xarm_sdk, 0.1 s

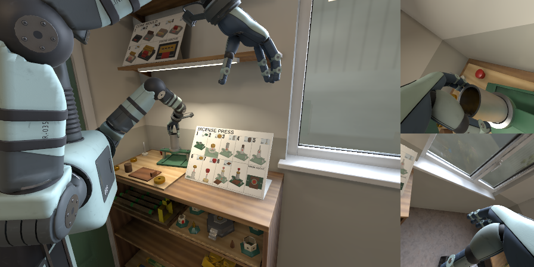R 474 -209 511, 0 0 -100, 100 0 0, 81, tips 13 -10 103, 18 89 104, 3 90 105, -11 90 102. L 385 572 197, 0 -1 -100, 49 -87 1, 64, tips 12 -1 104, 20 -78 105, 5 -78 105, -8 -34 55. Base. Camera 297 -560 507, 21 94 -26, 97 -23 -5
right.set_servo_cartesian([474.0, -208.7, 510.6, -179.9, 0.0, 90.0])
right.set_gripper_position(850)
right.move_thumb(12.5, -10.3, 103.3)
right.move_index(17.8, 89.0, 104.3)
right.move_middle(3.3, 89.6, 105.3)
right.move_ring(-10.6, 89.9, 102.2)
left.set_servo_cartesian([385.2, 572.4, 197.1, 179.6, 0.0, 29.1])
left.set_gripper_position(678)
left.move_thumb(12.5, -0.8, 104.3)
left.move_index(19.8, -77.7, 105.1)
left.move_middle(5.0, -77.7, 105.0)
left.move_ring(-8.3, -33.9, 55.2)
base.move(0.0, 0.0, 0.0)

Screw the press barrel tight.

right.set_servo_cartesian([474.0, -208.0, 510.8, -180.0, 0.0, 90.0])
left.set_servo_cartesian([382.5, 573.1, 197.1, 179.6, 0.2, 47.2])
left.set_gripper_position(675)
left.move_thumb(12.6, -0.5, 104.3)
left.move_index(19.7, -77.9, 105.0)
left.move_middle(5.4, -77.5, 105.0)
left.move_ring(-8.3, -34.0, 55.1)
base.move(0.1, -0.1, 0.0)
